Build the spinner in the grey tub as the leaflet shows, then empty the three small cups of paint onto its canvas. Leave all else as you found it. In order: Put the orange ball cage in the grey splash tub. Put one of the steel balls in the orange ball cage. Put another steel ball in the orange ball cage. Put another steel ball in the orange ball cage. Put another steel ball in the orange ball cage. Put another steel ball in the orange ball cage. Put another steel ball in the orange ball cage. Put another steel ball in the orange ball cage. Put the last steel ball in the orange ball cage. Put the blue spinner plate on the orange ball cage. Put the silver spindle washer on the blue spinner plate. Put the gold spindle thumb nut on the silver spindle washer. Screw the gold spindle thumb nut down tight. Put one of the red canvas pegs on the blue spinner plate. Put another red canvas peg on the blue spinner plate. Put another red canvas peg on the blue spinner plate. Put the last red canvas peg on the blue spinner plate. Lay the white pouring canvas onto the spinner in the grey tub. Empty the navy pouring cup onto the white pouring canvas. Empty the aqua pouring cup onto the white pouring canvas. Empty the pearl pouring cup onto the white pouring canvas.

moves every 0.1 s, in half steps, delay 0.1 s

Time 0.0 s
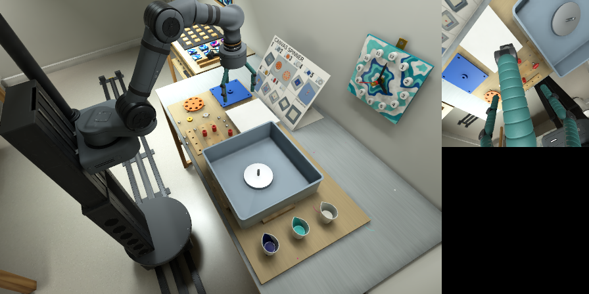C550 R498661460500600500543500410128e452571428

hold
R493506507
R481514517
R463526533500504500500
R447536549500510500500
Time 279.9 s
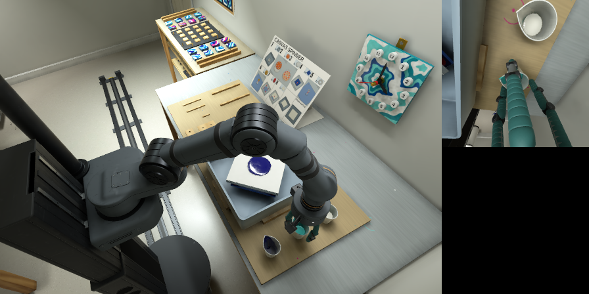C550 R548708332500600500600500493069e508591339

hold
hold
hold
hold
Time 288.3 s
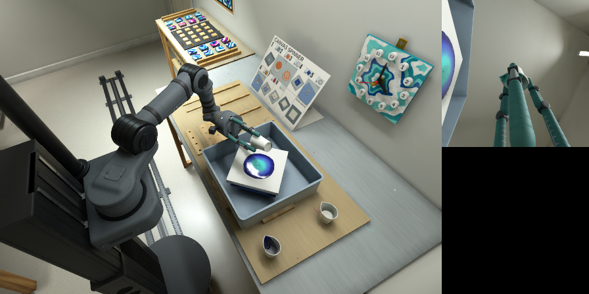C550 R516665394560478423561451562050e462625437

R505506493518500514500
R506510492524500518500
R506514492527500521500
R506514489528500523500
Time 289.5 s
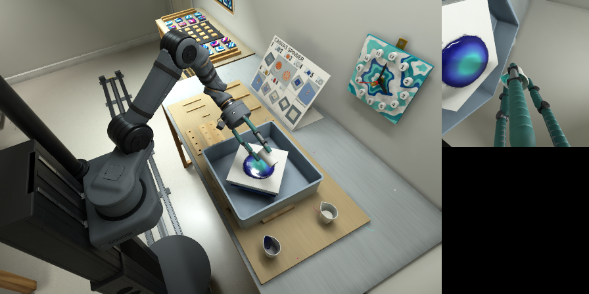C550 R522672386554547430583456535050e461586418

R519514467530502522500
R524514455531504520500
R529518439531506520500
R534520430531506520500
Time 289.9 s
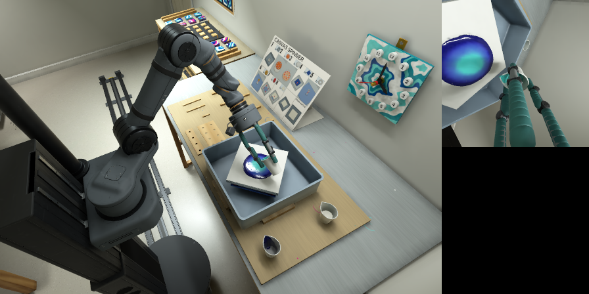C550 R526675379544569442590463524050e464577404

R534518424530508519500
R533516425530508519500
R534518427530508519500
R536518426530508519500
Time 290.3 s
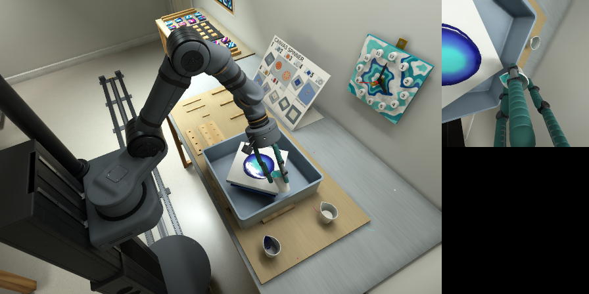C550 R533679364530585458595472511050e474572384

R536518426531508520500
R533518425533508519500
R531518427533506519500
R531520430532506517500
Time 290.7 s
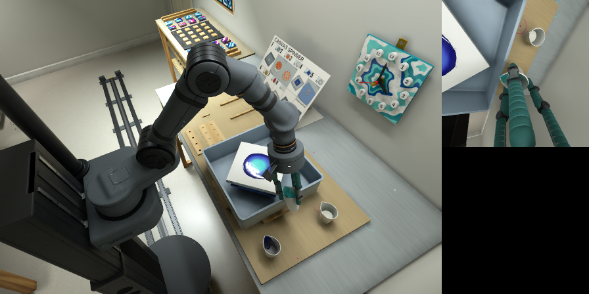C550 R540683348515596477599485500050e486572363

R528530438529506517500
R523542448523506514500
R513560467516504509500
R506574486
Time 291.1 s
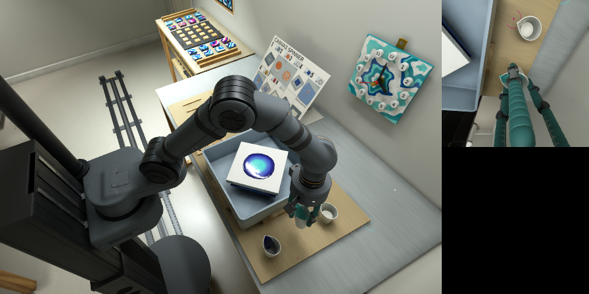C550 R547689334502600496600498494050e499579343

R501574499
R498564504500500500500
R497546503
R500530500
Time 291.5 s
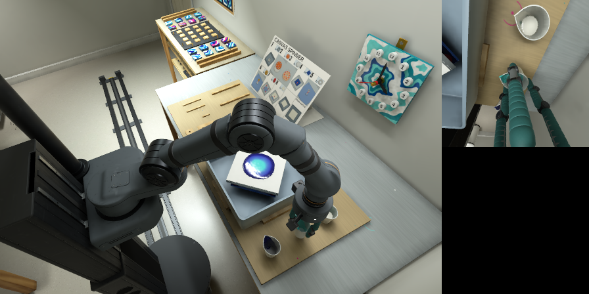C550 R548704332499600500600501493050e507589339

R500514500
R499504501
hold
hold
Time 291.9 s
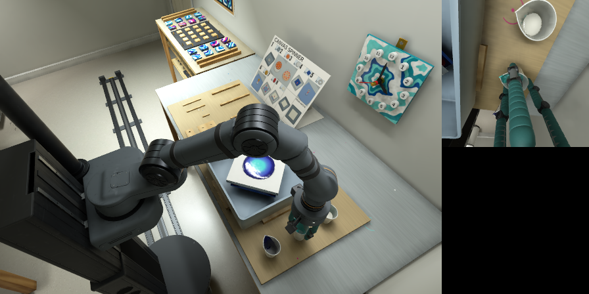C550 R548708332500600500600500493050e509591339

R500502500500500500516
hold
hold
hold
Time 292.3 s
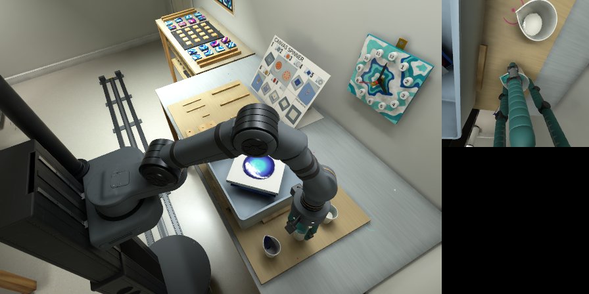C550 R548708332500600500600500493056e509591339

hold
hold
hold
hold
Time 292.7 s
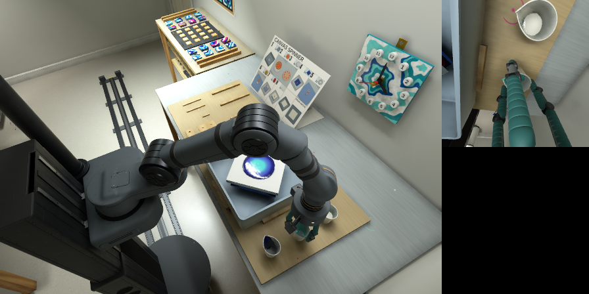C550 R548708332500600500600500493066e509591339

hold
hold
R500484500
R500466500
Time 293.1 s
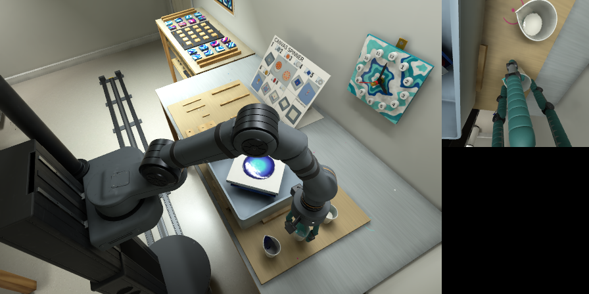C550 R548708332500600500600500493066e509591339

R500454500
R505454503
R523464514
R545478524
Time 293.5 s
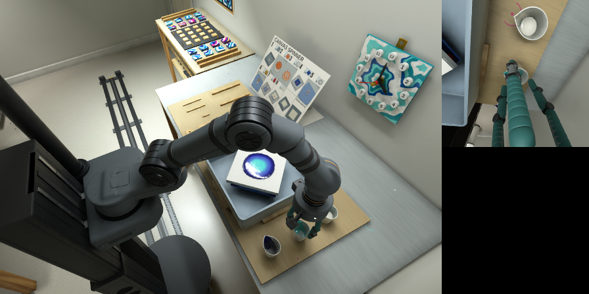C550 R548700332500600500600500493066e505586339

R566488535
R578492540
R583494542
R577496539
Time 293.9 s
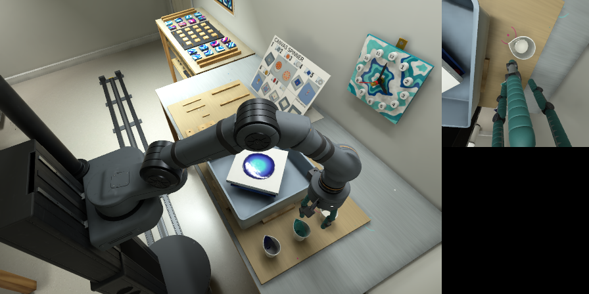C550 R561696339499600500600501493066e511592343

R559498530
R539500519
R519500510
hold
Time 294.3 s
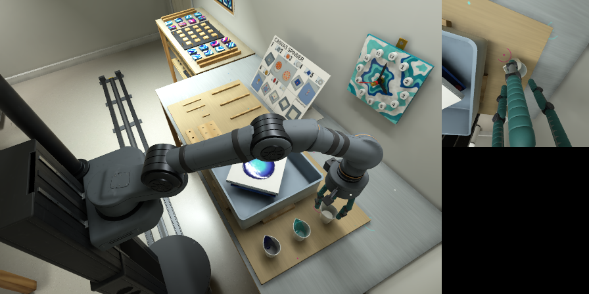C550 R573695345499600500600501493066e517606345

R503498500
hold
hold
hold
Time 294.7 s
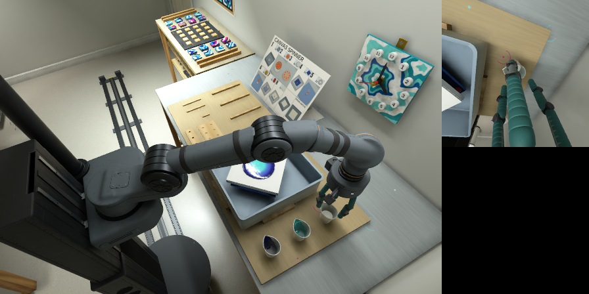C550 R574695346500600500600500493066e517606345

R502514496
R503530495
R503542495
R503546497
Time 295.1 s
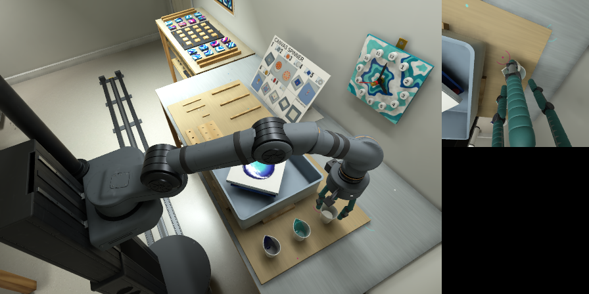C550 R574698345500600500600500493066e518608345

R501542499
R501532501
R501516501
hold
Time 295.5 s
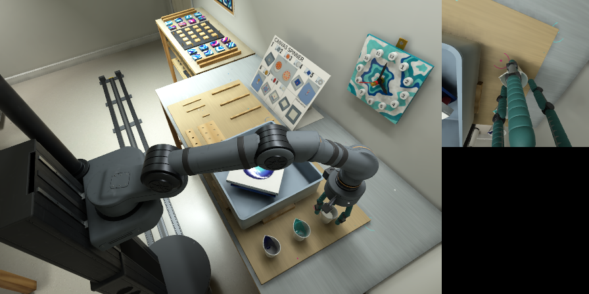C550 R575707345500600500600500493066e519614345

R500500500
hold
R500500500500500500483
R500500500
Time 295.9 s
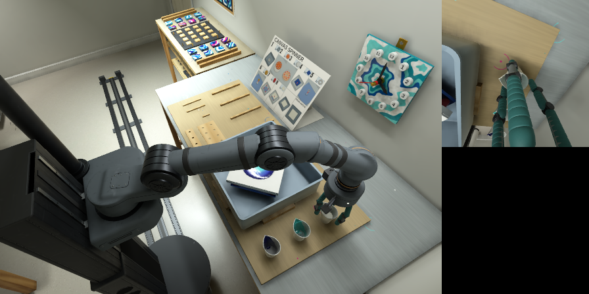C550 R575708345500600500600500493066e520614345

hold
hold
hold
hold
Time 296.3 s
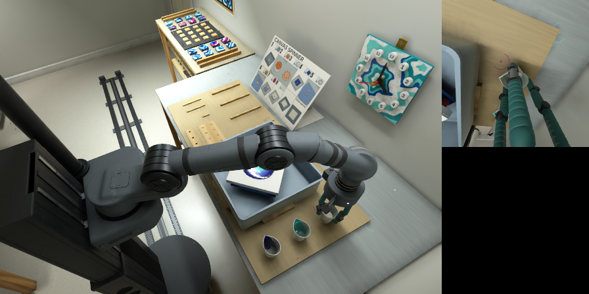C550 R575708345500600500600500493052e520614345

hold
R500500500500500500497
hold
hold
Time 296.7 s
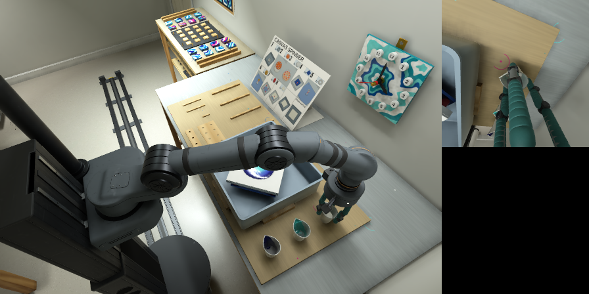C550 R575708345500600500600500493051e520614345

hold
hold
R500482500
R500460500
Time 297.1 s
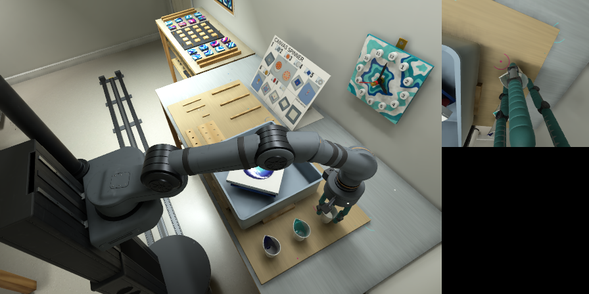C550 R575708345500600500600500493051e520614345

R499436501
R493424504499500499500
R479422513493498495500
R463430528485496492500e449408554
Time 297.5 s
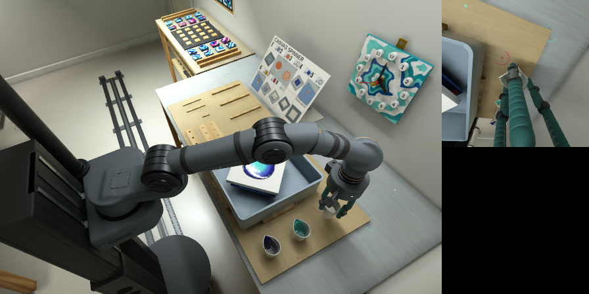C550 R574696345501600500600499493051e517605345

R439450546477494489500e428404585
R423470561471492486500e415412600
R415480564468490483500
R414482563467490481500
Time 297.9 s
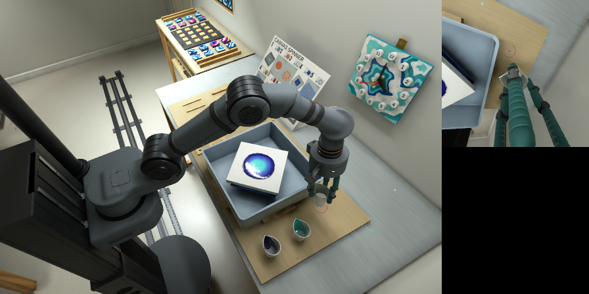C550 R563684354510598486599489498050e503585360

R414484563467490481500
R414484566467490484500
R415484567467490484500
R417484563467490481500
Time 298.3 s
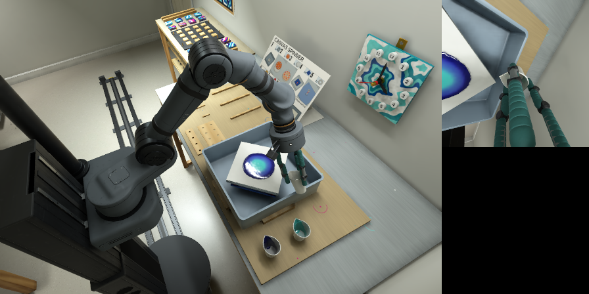C550 R544681367526590465597476510050e483575381

R423486561467492481500
R432488555467494481500
R448492546467496481500
R464496538467498478500
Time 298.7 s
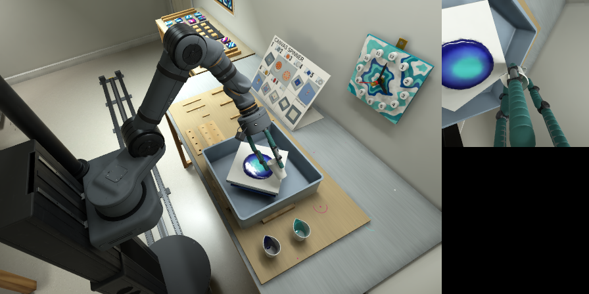C550 R528677380541575448591466523050e468575400

R474496531470500478500
R479496527473500479500
R485498519480500483500
R491500514488500489500
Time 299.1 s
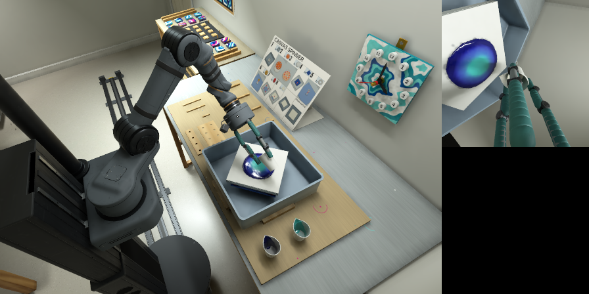C550 R522676387552554434585458532050e463584416

R495500507493500495500
hold
hold
R500500500497500497500
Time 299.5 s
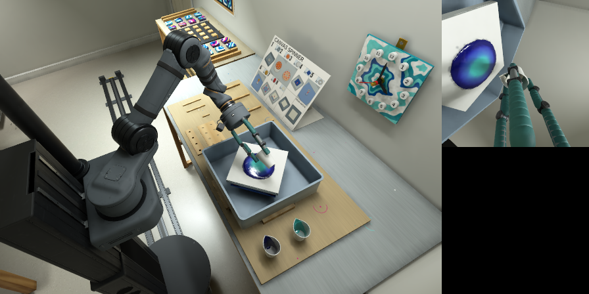C550 R520676389555547430582456535050e462589421

R499498501493500495500
R496498504486500491500
R496496504482500486500
R497496505481500485500
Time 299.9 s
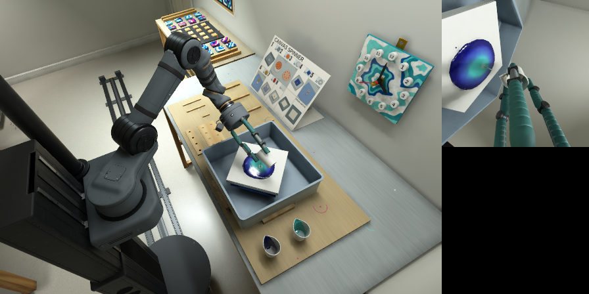C550 R520676389556541428581454537050e462592424

R495496507481500485500
R494496505480500483500
R495496507480500483500
R497496505482500486500
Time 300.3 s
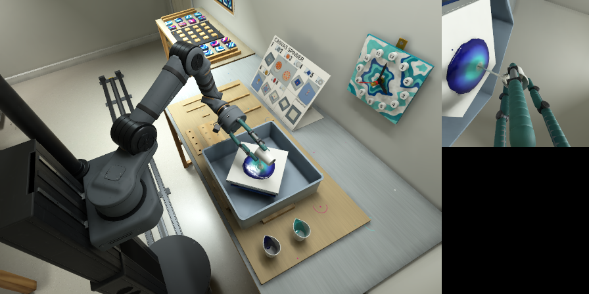C550 R519675390560523423575451544050e462603431

R498496504485500489500
R497494503486500491500
R497492503488500492500
R497488503489500491500
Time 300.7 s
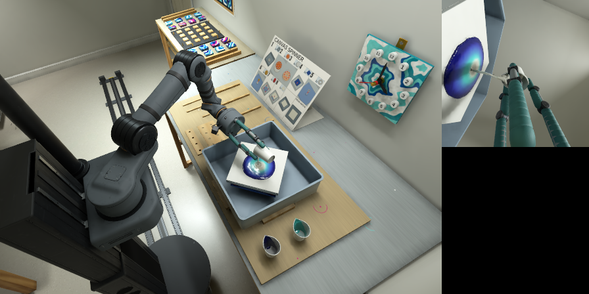C550 R518674391561508421571450550050e462612434

R498486504489498491500
R497486503489498491500
R496486504489500491500
R497486505488500492500
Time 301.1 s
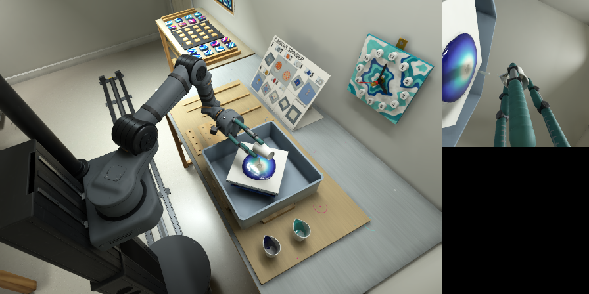C550 R518671392562498421567450554050e462616436

R498486504488500492500
R497486503489500491500
R497486503489500491500
R497486503489500491500
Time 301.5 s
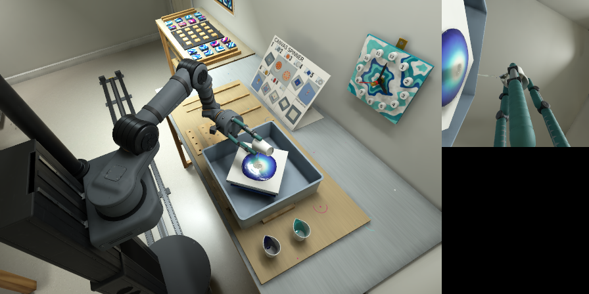C550 R517668393561488422564450558050e462621437

R497486503491500492500
R497490503492500494500
R499494501
hold
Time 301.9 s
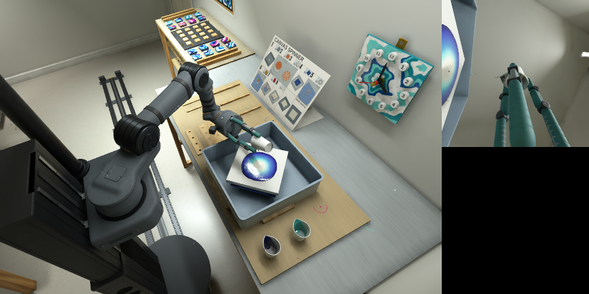C550 R516665394560479423562451562050e463624437

R500500500499500499500
R500500500
hold
hold
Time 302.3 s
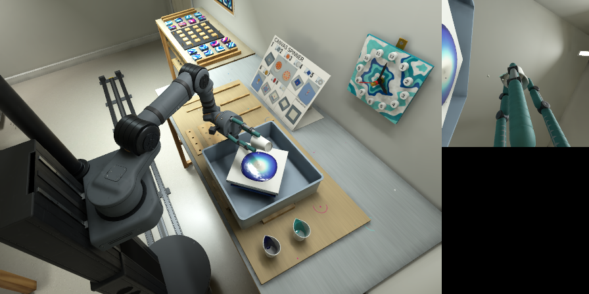C550 R516665394560477423561451562050e463625437

hold
hold
hold
hold
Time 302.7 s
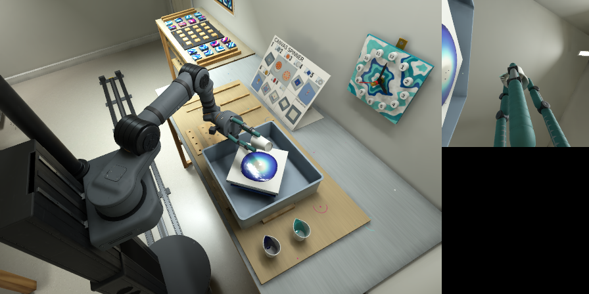C550 R516665394560477423561451562050e463625437

hold
hold
hold
hold
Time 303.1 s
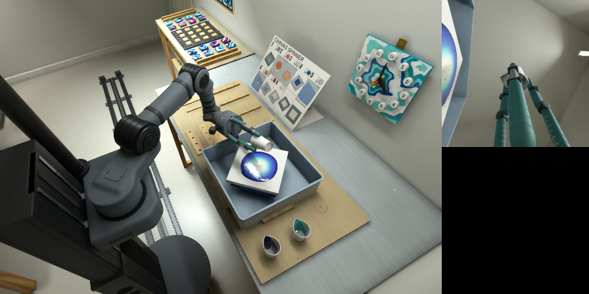C550 R516665394560477423561451562050e463625437

hold
hold
hold
hold
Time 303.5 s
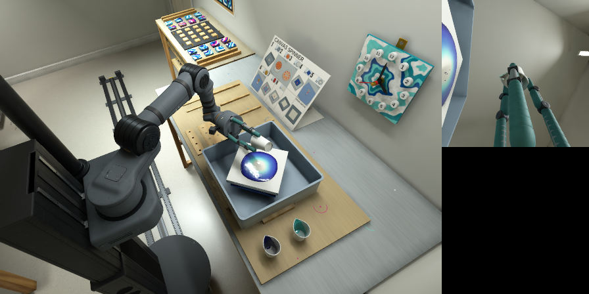C550 R516665394560477423561451562050e463625437

hold
hold
hold
hold
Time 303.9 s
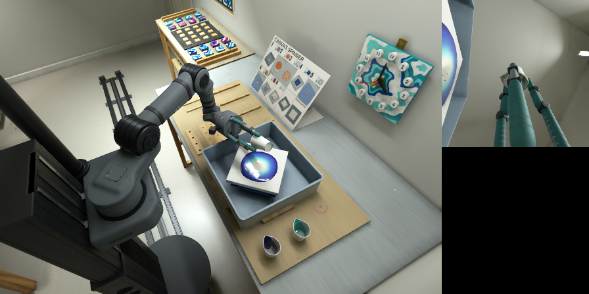C550 R516665394560477423561451562050e463625437

hold
hold
hold
hold
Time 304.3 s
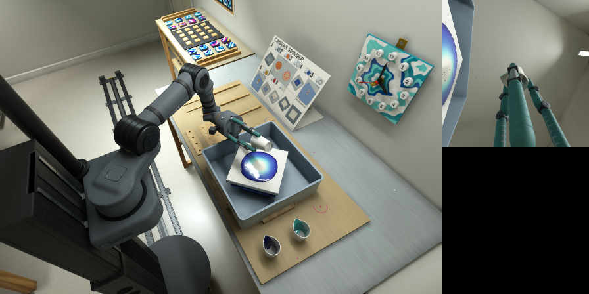C550 R516665394560477423561451562050e463625437

hold
hold
R501502499504500504500
R504504496511500509500
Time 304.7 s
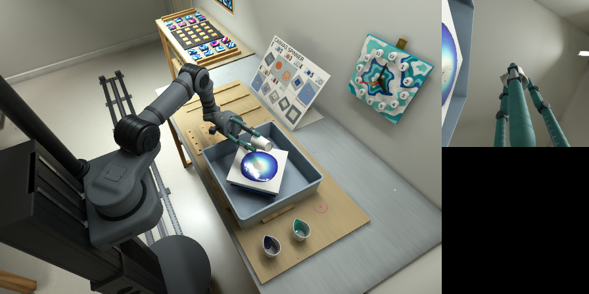C550 R516665394560477423561451562050e463625437

R505508493518500514500
R506510492524500518500
R506512492528500523500
R508514491528500523500
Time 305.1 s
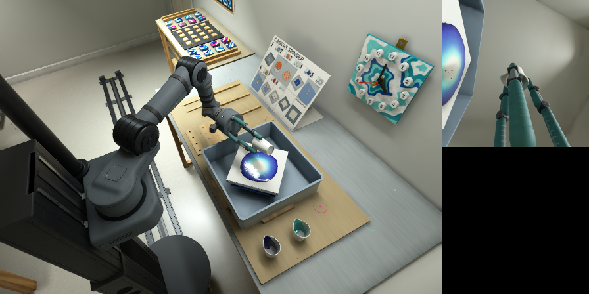C550 R517666392562493422566450556050e462616436

R508514488530500522500
R509514486531502523500
R512512487530502524500
R515512484528500523500e502436451
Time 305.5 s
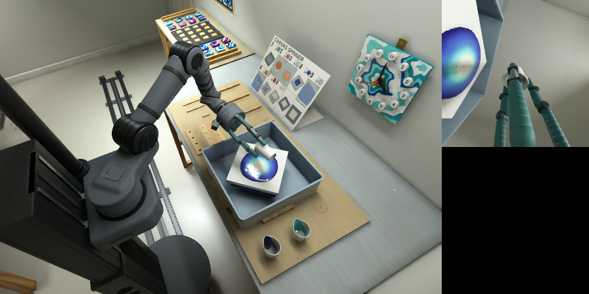C550 R519669390560520423574451545050e462600430

R514514482528500523500
R512514484528500523500
R515514481530500522500
R520514477530502522500
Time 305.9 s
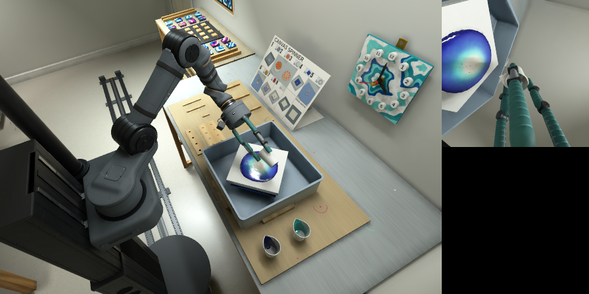C550 R522672386555546430582456535050e462586419

R531514472530502522500
R545516463530504522500
R558516454531506520500
R568516447533508519500
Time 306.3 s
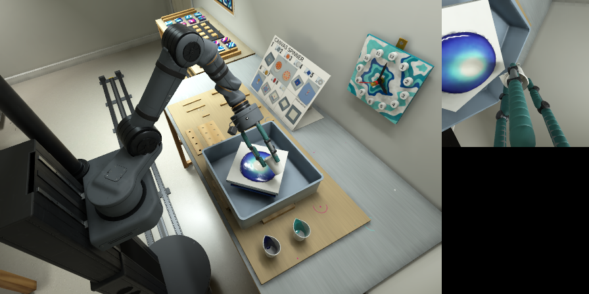C550 R528676380544568442590463525050e468577404

R573518443533508519500
R573518443530506519500
R574518445530506519500
R574518445532508517500
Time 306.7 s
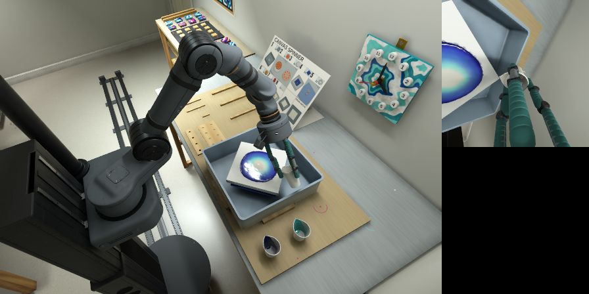C550 R543679368530585457595472511050e481576386

R573518443532508517500
R571518445533506519500
R570518446533508519500
R570520446530508519500
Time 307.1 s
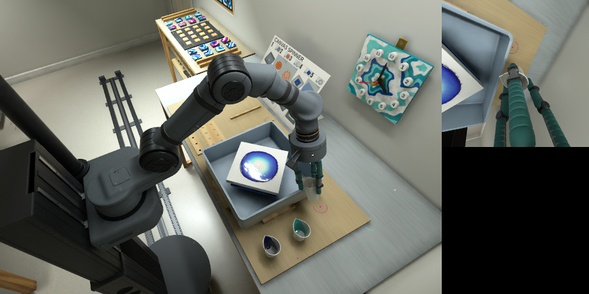C550 R559683357515596477599485500050e498582367

R562530453527506516500
R552544462525506513500
R531562478516504509500
R513576491510502505500
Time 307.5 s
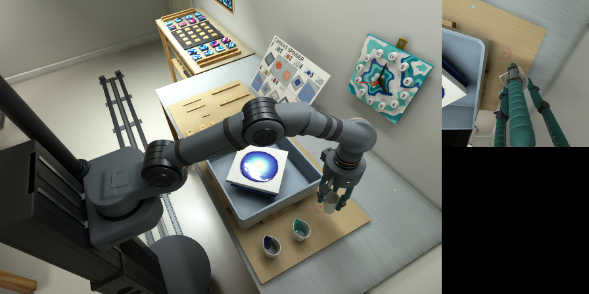C550 R573689346502600496600498493050e514600348

R504576502
R500566503
R498548504
R499532501
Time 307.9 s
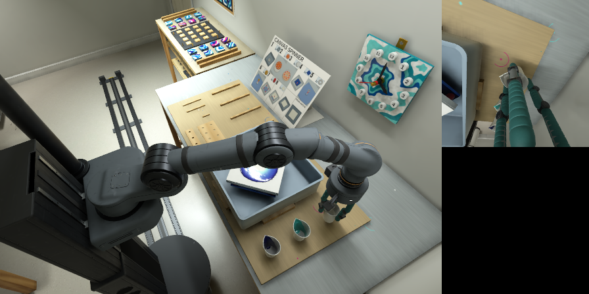C550 R575704345500600501600500492050e519612345

R500516500
hold
hold
R499502501500500500516
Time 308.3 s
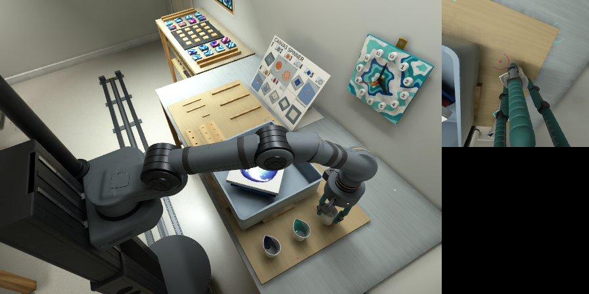C550 R575708345500600500600500492050e519614345

hold
hold
hold
hold
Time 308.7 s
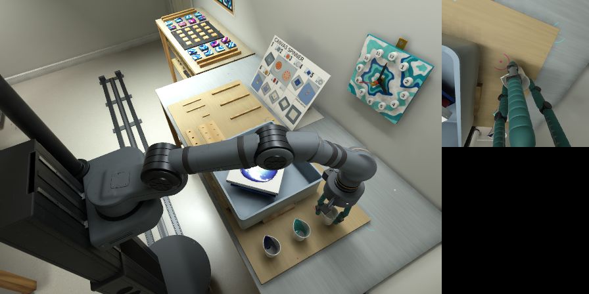C550 R575708345500600500600500492062e519614345

hold
hold
hold
hold
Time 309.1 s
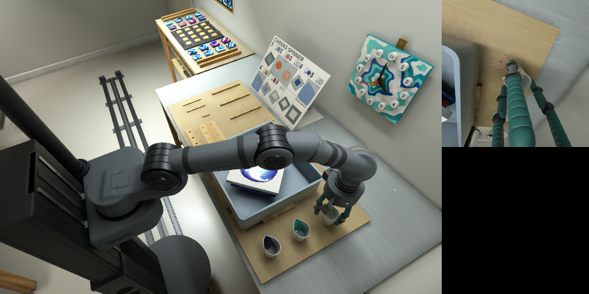C550 R575708345500600500600500492066e519614345

R500486500
R500468500
R500448500
R499434499500500500505
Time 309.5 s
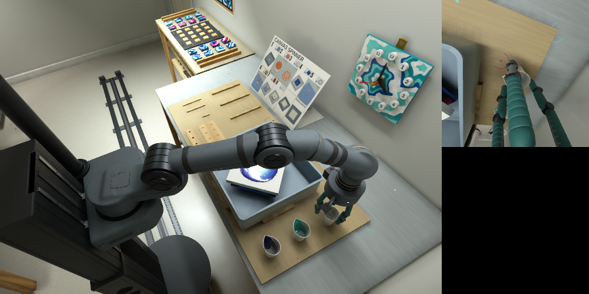C550 R575705345500600500600500492066e519612345

R490424498
R477422499499500501517
R462422496
R451426493500500500521
